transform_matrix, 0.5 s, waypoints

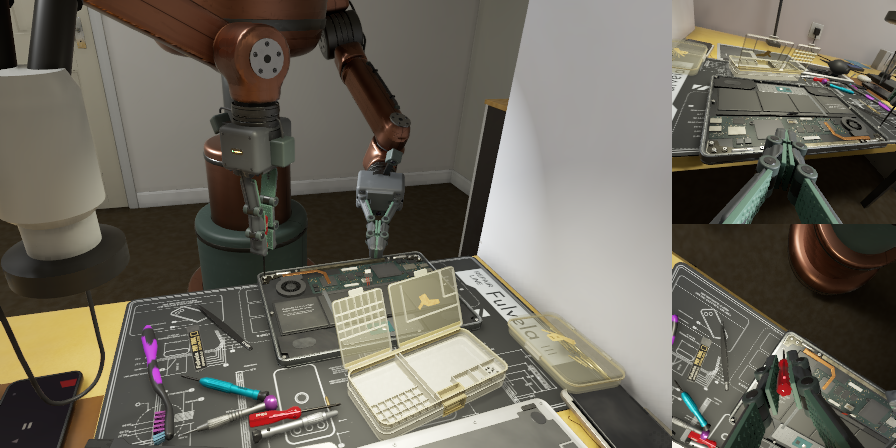R 262 -381 96, 0 -1 -100, 6 100 -1, 12. L 402 -225 34, 24 -91 -33, -97 -26 0, 0. Camera 570 -888 422, -31 84 -45, 93 36 3
right matrix: -0.998 0.057 0.004 0.262 0.057 0.998 -0.006 -0.381 -0.004 -0.006 -1.000 0.096; gripper: 0.012
left matrix: 0.087 -0.967 0.241 0.402 -0.320 -0.256 -0.912 -0.225 0.944 0.002 -0.331 0.034; gripper: 0.000

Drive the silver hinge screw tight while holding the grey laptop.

right matrix: -1.000 0.002 0.002 0.256 0.002 1.000 -0.005 -0.374 -0.002 -0.005 -1.000 0.089; gripper: 0.000
left matrix: 0.089 -0.967 0.241 0.402 -0.329 -0.257 -0.909 -0.225 0.940 0.001 -0.341 0.030
